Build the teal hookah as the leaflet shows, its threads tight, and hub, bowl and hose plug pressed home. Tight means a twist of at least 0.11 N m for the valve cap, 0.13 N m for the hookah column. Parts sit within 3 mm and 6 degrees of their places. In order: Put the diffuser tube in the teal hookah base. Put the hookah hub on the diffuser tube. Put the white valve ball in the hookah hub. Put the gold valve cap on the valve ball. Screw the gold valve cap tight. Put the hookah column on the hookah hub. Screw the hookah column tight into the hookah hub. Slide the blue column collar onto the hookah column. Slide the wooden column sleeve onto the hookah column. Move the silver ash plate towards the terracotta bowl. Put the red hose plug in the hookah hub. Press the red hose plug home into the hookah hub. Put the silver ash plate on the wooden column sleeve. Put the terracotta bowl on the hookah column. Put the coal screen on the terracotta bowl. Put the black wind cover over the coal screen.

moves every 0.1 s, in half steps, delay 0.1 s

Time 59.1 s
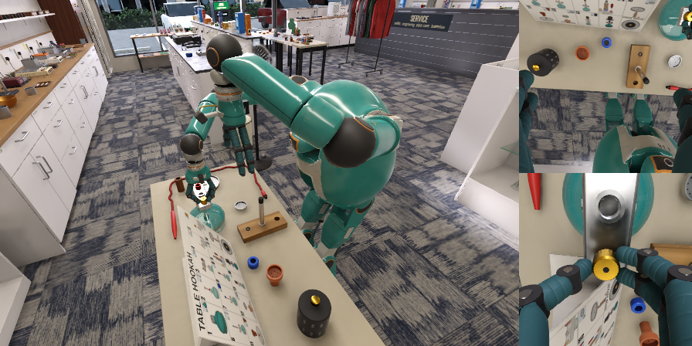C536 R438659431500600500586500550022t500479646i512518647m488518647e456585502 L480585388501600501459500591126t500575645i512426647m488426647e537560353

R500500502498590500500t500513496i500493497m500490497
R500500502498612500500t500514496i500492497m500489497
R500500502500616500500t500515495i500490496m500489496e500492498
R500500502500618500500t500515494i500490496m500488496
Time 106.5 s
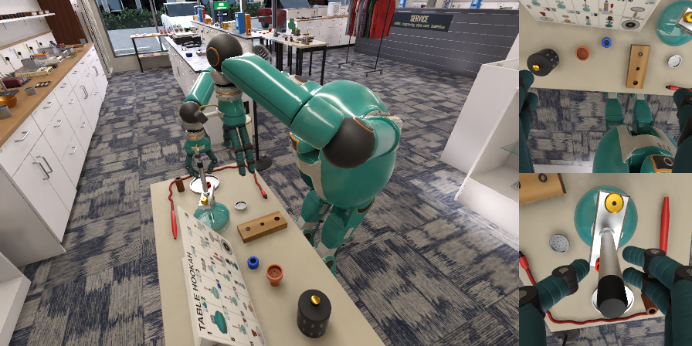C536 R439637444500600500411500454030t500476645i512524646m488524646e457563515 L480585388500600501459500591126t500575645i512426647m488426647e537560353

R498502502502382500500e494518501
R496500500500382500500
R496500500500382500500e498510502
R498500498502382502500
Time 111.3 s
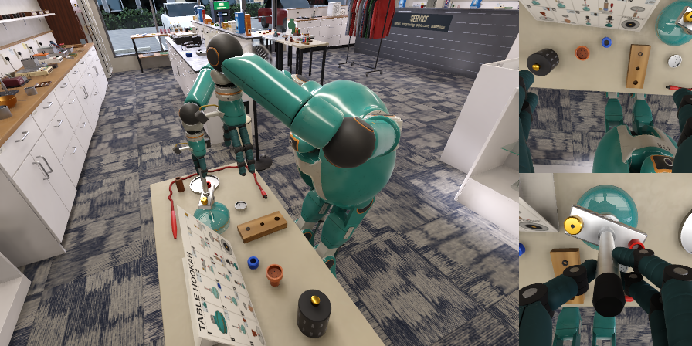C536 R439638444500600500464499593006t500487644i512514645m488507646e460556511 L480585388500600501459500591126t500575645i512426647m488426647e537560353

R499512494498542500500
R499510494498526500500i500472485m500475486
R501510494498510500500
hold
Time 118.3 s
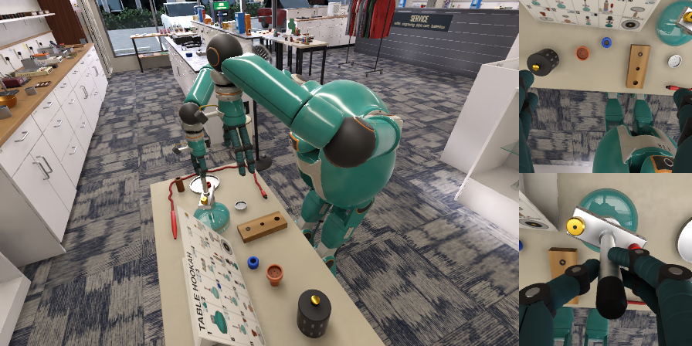C536 R438637443499600500450499587007t500488644i512510646m488514646e460557512 L480585388501600501459500591126t500575645i512426647m488426647e537560353

R506510501498538498500
R506510501498546498500
R506510501500544498500
R506510499500528498500
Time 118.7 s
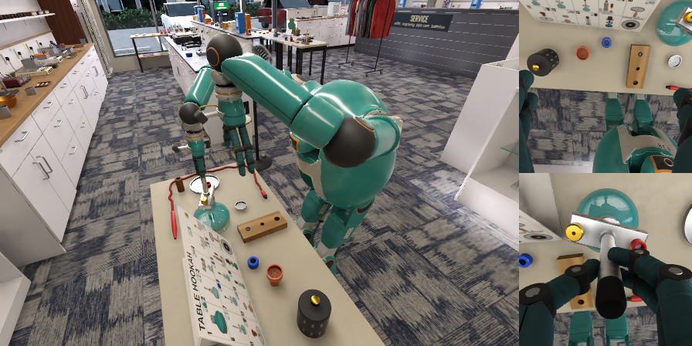C536 R438637443499600500475500597007t500488644i512510646m488514646e460556511 L480585388501600501459500591126t500575645i512426647m488426647e537560353

hold
hold
R506510501500502498500t500525487i500480491m500478490
Rt500509496i500493497m500492497
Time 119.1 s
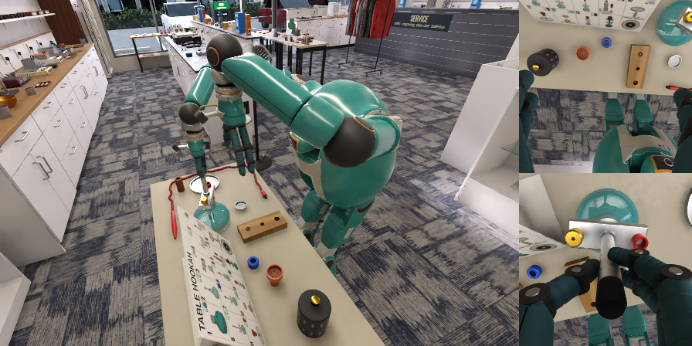C536 R438637443499600500483500598007t500488644i512510646m488514646e460556511 L480585388501600501460500591126t500575645i512426647m488426647e537560353

R508510499t500499500i500501500m500501500
R508510499498492498500t500498500i500502500m500502500
R508508501500452498500t500497500i500503500m500503500e496508504
R508504501502410498500t500496500i500504500m500503500e493514507
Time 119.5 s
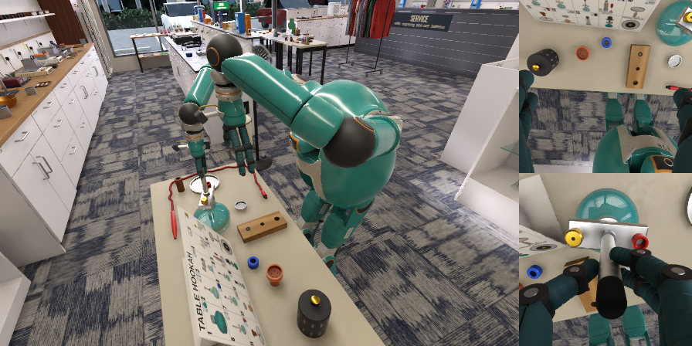C536 R438638443499600500477500597012t500486645i512513646m488517646e460556511 L480585388501600501459500591126t500575645i512426647m488426647e537560353

R506500501502390498500t500491500i500510500m500508500e493514509
R504496502500384500500i500510500m500505500
R502496502500384500500i500509500
R500496504502386500500t500498501i500503501m500501501e495514510
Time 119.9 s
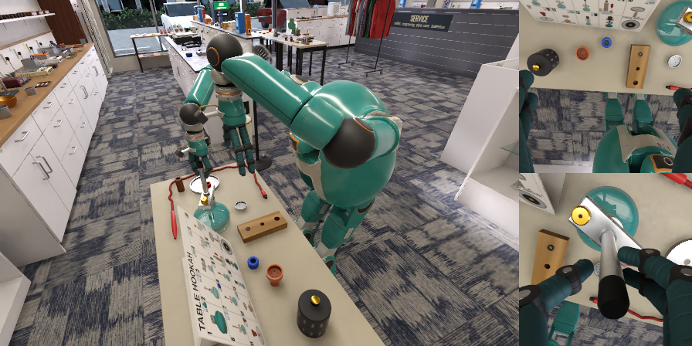C536 R439637444499600500414500551028t500477645i512522646m488522646e458560514 L480585388501600501459500591126t500575645i512426647m488426647e537560353

R498500502502386500500i500499501
R498500502502386500500t500503500i500497500m500497500
R500502502502386500500t500505500i500495500m500495500e495514506
R498500502500394500500t500505500i500494500m500495500
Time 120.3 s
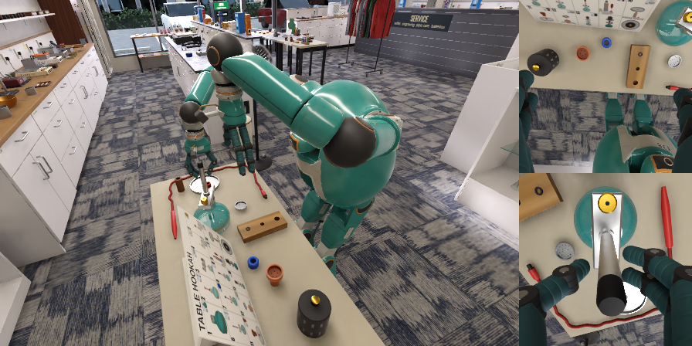C536 R439637444500600500404500470028t500478645i512523647m488522647e457563515 L480585388501600501459500591126t500575645i512426647m488426647e537560353

R500500500500434500500t500505500m500495500
Rt500505500i500495500m500495500
R500500500500496500500t500505500i500494500m500495500
R500500500500498500500t500505500i500494500m500495500
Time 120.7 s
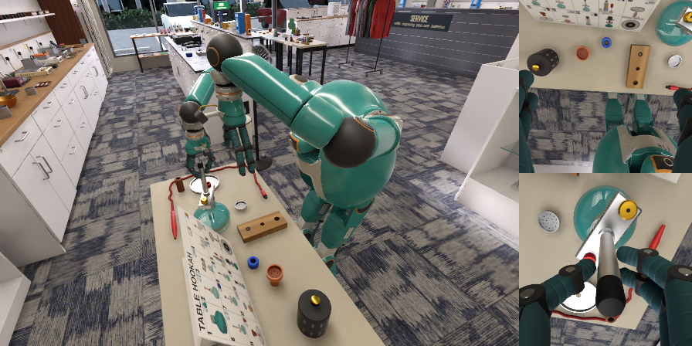C536 R439637444500600500423500436016t500484645i512517647m488516647e457564516 L480585388501600501459500591126t500575645i512426647m488426647e537560353

R500500500500500500500t500501500i500494500m500499500
R500500500500502500500t500499500i500494500
Rt500505498i500496498m500495498
Rt500514494i500492496m500489496
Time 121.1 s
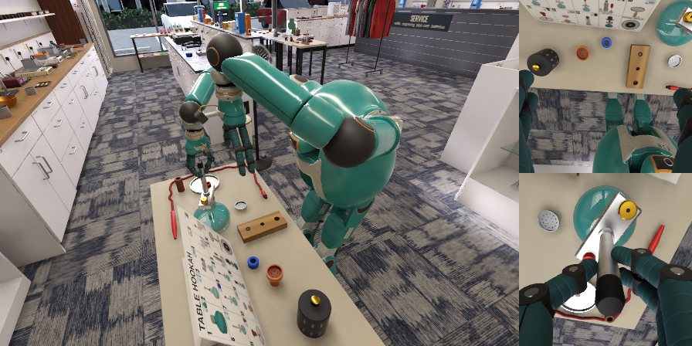C536 R438637444500600500424499436013t500484646i512513648m488516647e457564516 L480585388501600501459500591126t500575645i512426647m488426647e537560353

Rt500518493i500490495m500487495
R500500500t500516493
R500500500500504500500t500518491i500487494m500485494
R500506498500520500500t500524487i500482491m500480491
R500510498500538500500t500525486i500481491m500479490
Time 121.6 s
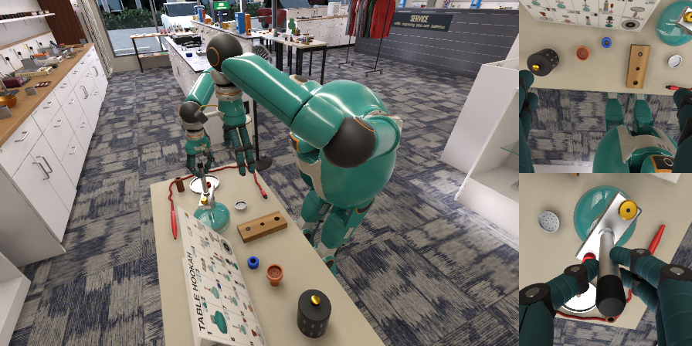C536 R439637444500600500422500438009t500487645i512512646m488514647e457564516 L480585388501600501459500591126t500575645i512426647m488426647e537560353

R500508500500546500500t500526485i500480491m500478490
R500508500500544498500t500529482i500478489m500475488e502494496
R500508500500528498500t500532480i500475487m500472486
Rt500533478i500474486m500471485
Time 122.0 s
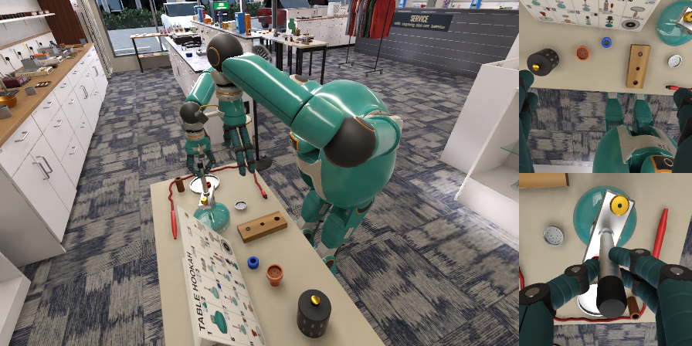C536 R439637444500600500407500464008t500488644i512511646m488514646e457563515 L480585388501600501459500591126t500575645i512426647m488426647e537560353

hold
Rt500533479
R500508500500504500500
R500508500500520500500
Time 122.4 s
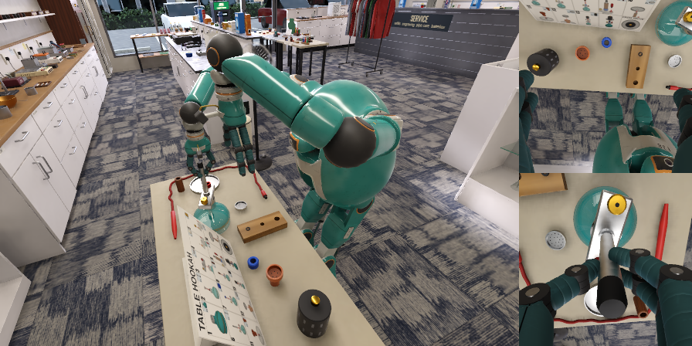C536 R439637444499600500406499466007t500488644i512511646m488514646e457563515 L480585388501600501459500591126t500575645i512426647m488426647e537560353

R500510500500538498500
R500510500500548498500
R500510500500546498500
R500510500500530498500
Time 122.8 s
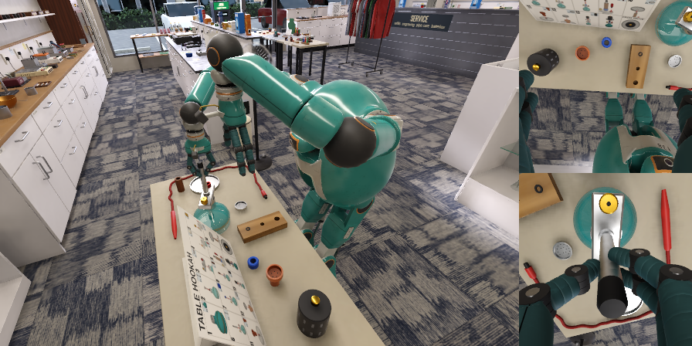C536 R439637444499600499400499495007t500488644i512511646m488514646e457562515 L480585388501600501459500591126t500575645i512426647m488426647e537560353

hold
hold
R500510500502522498500e503494494
R500510500502540498500
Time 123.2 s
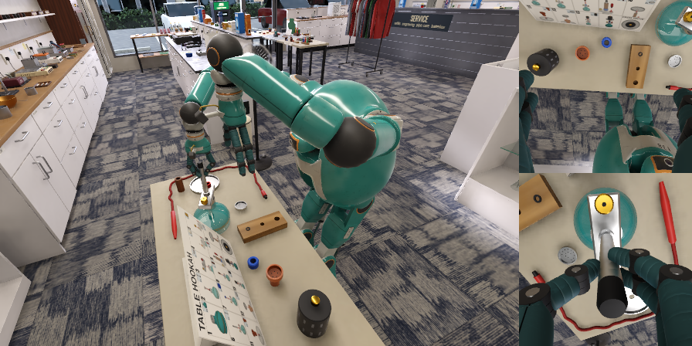C536 R439637444499600499400499505007t500488644i512510645m488514646e458562514 L480585388501600501459500591126t500575645i512426647m488426647e537560353

R502510500500548498500
R502510502500548498500t500532479i500477487m500470484
R502510502500532498500
Ri500480489m500468483
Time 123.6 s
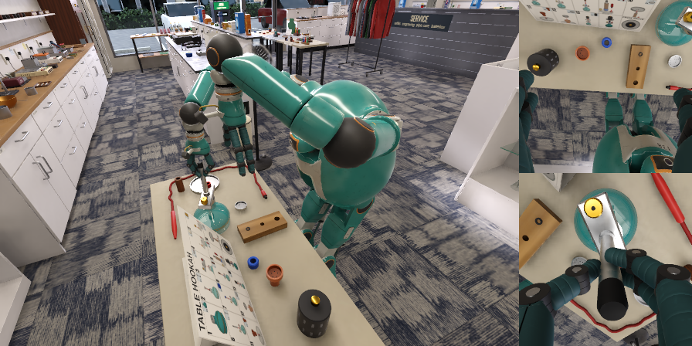C536 R439638443499600500406499533006t500489644i512507644m488516646e458561513 L480585388501600501459500591126t500575645i512426647m488426647e537560353

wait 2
Rt500517492i500490496m500482494
Rt500501500i500499500m500499500
Rt500498500i500501500m500501500
Rt500497500i500503500m500502500
Rt500497500i500504500m500503500
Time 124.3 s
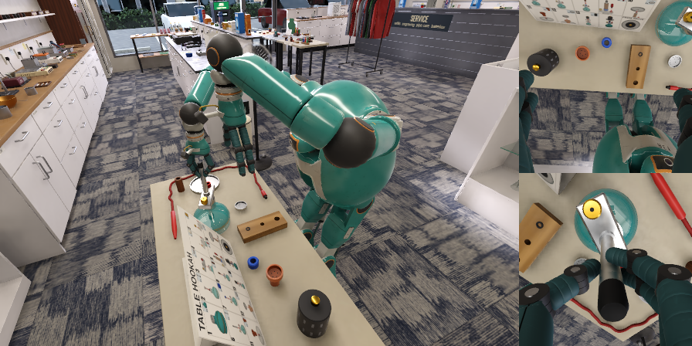C536 R439638443499600499406499534010t500486644i512508645m488519647e458561513 L480585388501600501459500591126t500575645i512426647m488426647e537560353

Rt500492500i500512501m500507500
Rt500492501i500515502m500507500
Rt500493501i500517502m500504500
Rt500496501m500499500
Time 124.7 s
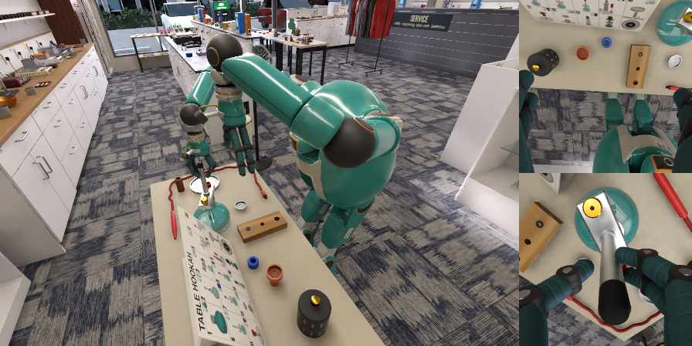C536 R439639444500600500406500535028t500479645i512522646m488525647e458561514 L480585388501600501460500591126t500575645i512426647m488426647e537560353

Ri500503501
Ri500498500
Rt500499500
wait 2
R500484500 L500524504498508500500t500492500i500509500m500509500e504500496
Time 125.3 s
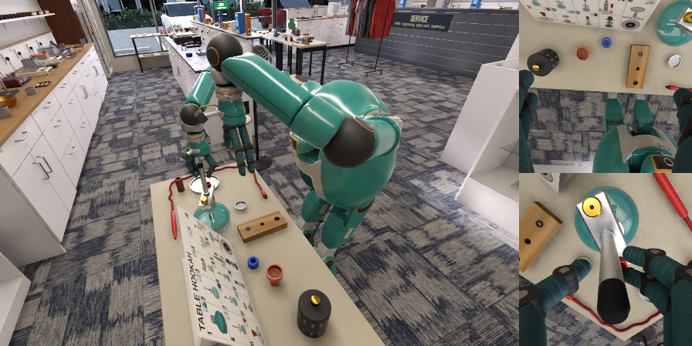C536 R439639444500600500406500535030t500476646i512524646m488523647e458561514 L480585388501600501459500591126t500575645i512426647m488426647e537560353

R500464500 L501548508494518499500t500488500i500512500m500512500e507500495
R500446500 L503572514490528497500t500489500i500511500m500511500e511496495
R500438502t500496500i500504500m500504500 L502588516488534497500t500491499i500511499m500511499e508494497
R500432502t500489500i500510500m500511500 L502594516488536497500t500493500i500511500m500511500e498508498
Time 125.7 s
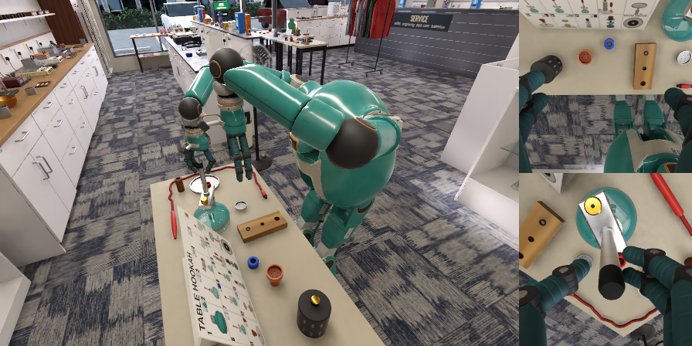C536 R439630444500600500406500535030t500476645i512524646m488523647e460556515 L481596390502600495474505596108t500563646i512438647m488438647e539559352

R495434508 L502596516488536495500t500494500i500511500m500511500e486530497
R477440528 L500590516488536495500t500494500i500512500m500512500e480536500
R459460552500498500500 L500590516489536493500t500493500i500512500m500512500e476536504
R447484569 L500584516489536493500t500493500i500512500m500512500e475534508
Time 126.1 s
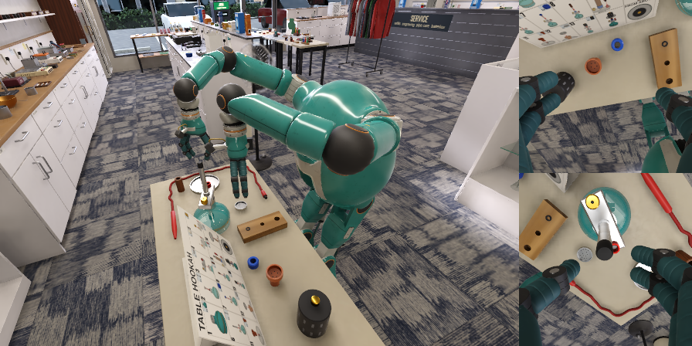C536 R436617448500600500406500534050t500466646i512533646m488533647e461552520 L481617393503599486501514599087t500556646i512452647m488452647e535566352

R440504578500498500500 L502582516489536491500t500492500i500505500m500505500e473536509
R438518580502498500500 L500580516489536491500t500491500i500505500m500505500e473534513
R440530580502496500500 L503582514489536489500t500491500i500504500m500504500
R440530576 L501574512489536489500t500491500
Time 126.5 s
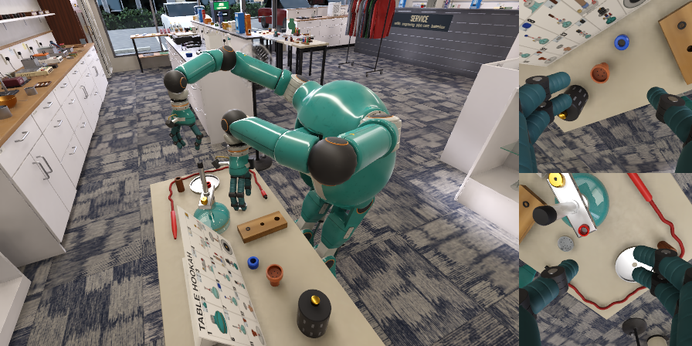C536 R423618464500600500405500533051t500465646i512534646m488534647e460556530 L482634396505597477529521594069t500546646i512460647m488460647e529573355

R442536577e496522536 L501574512489536489500t500497500i500505500m500505500
R444538573502498500500e497520528 L501572512491534489500t500486498i500513498m500513498
R447536567e498522524 L501568512491534487500t500497500i500502500m500502500
R459530552500498500500 L501570512489534485500t500499500i500497500m500497500
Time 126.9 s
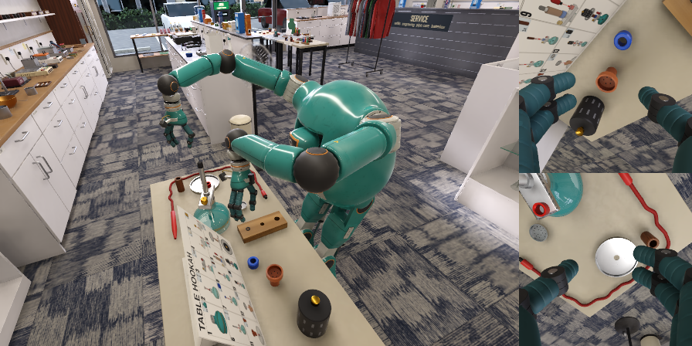C536 R411626480500600500405500531051t500465646i512534646m488534647e459561537 L482650399506595469554523581050t500536645i512469646m488469646e522581359

R470520537 L501566512489534485500
R486512519 L503566512489534485500
R495504506 L501562510489534485500
L501560510490534483500
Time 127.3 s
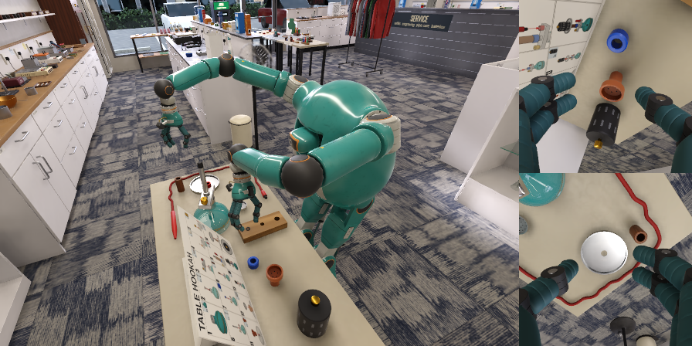C536 R405629487500600500405500530051t500465646i512534646m488534647e459563539 L483664401508591459575521562057t500538646i512464646m488464646e517589366

L501560510492532481500
L501558510492532481500
L501556508490532481500
L501556506490532481500
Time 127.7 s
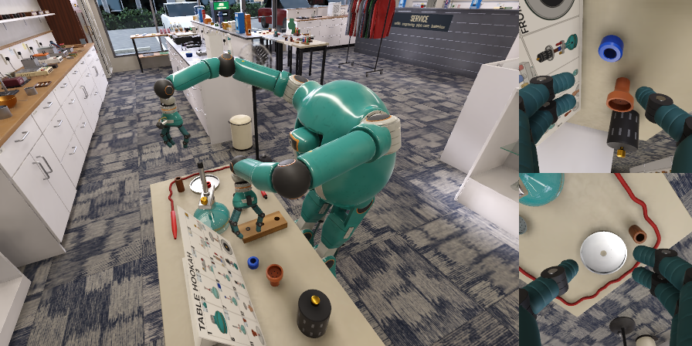C536 R405629487500600500405500530051t500465646i512534646m488534647e459563539 L483677403509587452590513541057t500538646i512464646m488464646e512596374

L502552504492530479500
L502542500494524483500
L502528496495518487500
L500514496497510492500
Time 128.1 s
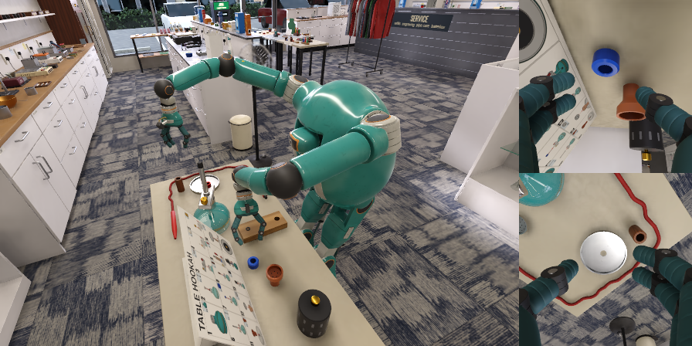C536 R405629487500600500405500530051t500465646i512534646m488534647e459563539 L483687403510583445598502521057t500538646i512464646m488463646e510601379

L500506500498504498500
hold
hold
L502520484
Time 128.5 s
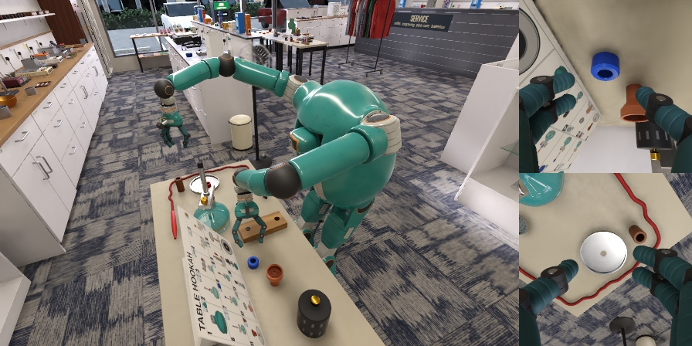C536 R405629487500600500405500530051t500465646i512534646m488534647e459563539 L483688403510582443598500518057t500538646i512464646m488463646e509602380

L505542468
L508558459
L506556460
L505546468
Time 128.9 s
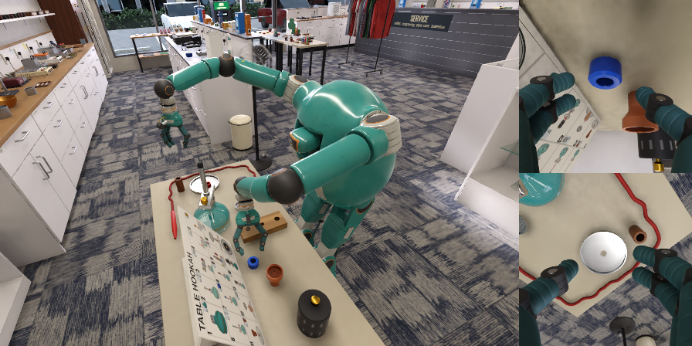C536 R405629487500600500405500530051t500465646i512534646m488534647e459563539 L485697396510582444598500518057t500538646i512463646m488463646e512607377

L504530478
L503516488
hold
hold
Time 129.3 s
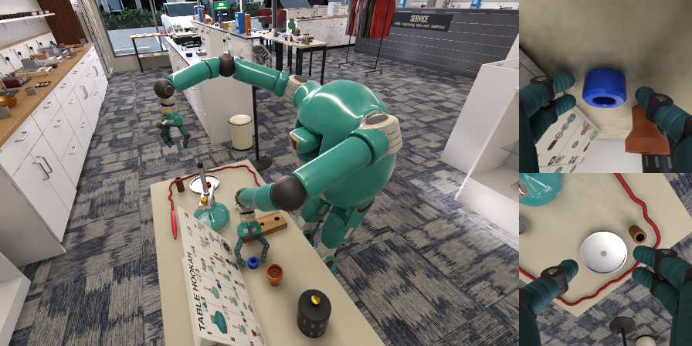C536 R405629487500600500405500530051t500465646i512534646m488534647e459563539 L485703392510582444598500518057t500538646i512464646m488463646e513610376

L500500500t500496500i500504500m500504500
Lt500495500i500505500m500505500
Lt500495500
Lt500495500i500505500m500505500
Lt500495500i500505500m500505500
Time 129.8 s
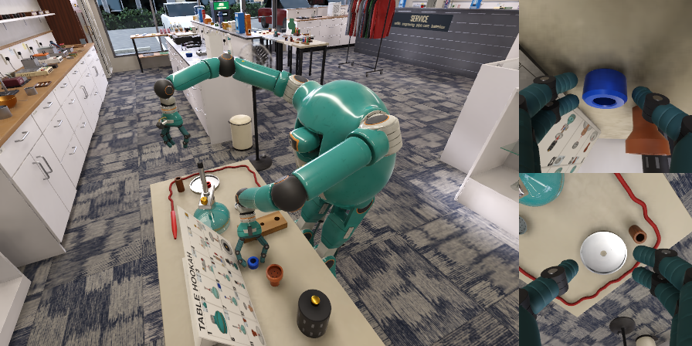C536 R405629487500600500405500530051t500465646i512534646m488534647e459563539 L485703392510582444598500518049t500533646i512467646m488468646e513610376

Lt500495500i500505500m500505500
Lt500495500i500505500m500505500
Lt500495500i500505500m500505500
Lt500495500i500505500m500505500
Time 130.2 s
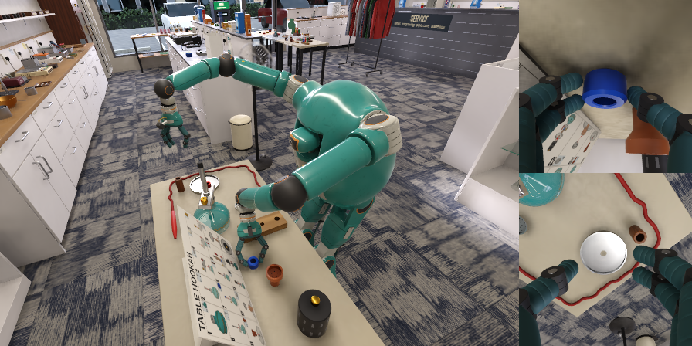C536 R405629487500600500405500530051t500465646i512534646m488534647e459563539 L485703392510582444598500518038t500527646i512472647m488473647e513610376

Lt500499500i500501500m500501500
Lt500496498i500502499m500503499
Lt500492497i500505498m500505498
Lt500490497i500507498m500507498
hold
